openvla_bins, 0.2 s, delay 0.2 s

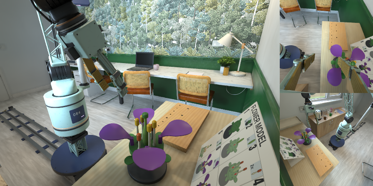R -108 -20 558, 34 70 63, 75 20 -63, 106. Camera 493, -4 -93 -37

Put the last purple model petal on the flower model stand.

128 128 128 128 128 128 153
